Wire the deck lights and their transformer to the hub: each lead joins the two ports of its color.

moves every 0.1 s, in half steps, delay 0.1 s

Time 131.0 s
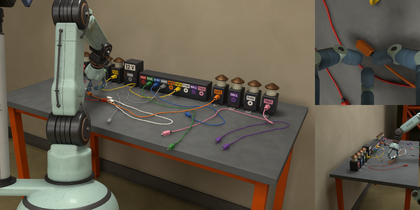C522 R422637636473588538551547428016t500484633i514508632m486508632e429537540

R496532502
R498530502
R498524502
R500518500
Rt500503501i496498500m504498500
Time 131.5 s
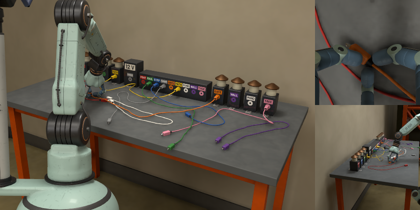C522 R421643637473588539551548428017t500483631i514508632m485508632e430538543

R500514500t500503502
Ri496498500
Ri496498500m504498500
Ri496498500m504498500
Ri496498500m504498500
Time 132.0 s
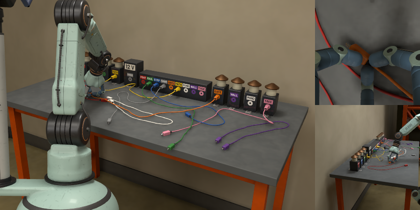C522 R421643637473588539551548428010t500484631i510505633m489506633e430538543

Rt500500501i498499498m503499498
Rt500503498i494497495m507497495
Rt500506497i490495493m510495493
Rt500507498m510495493
hold
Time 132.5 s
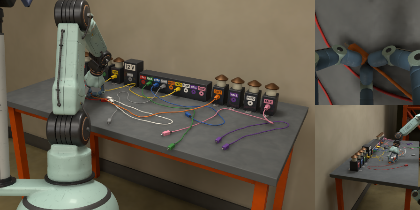C522 R422643637473588539551548428008t500485629i509504632m489504632e430538543

R498504502i490496493
R498496502
R498488502
R500480500t500502501m510497494
R500474500i490497494m510497494
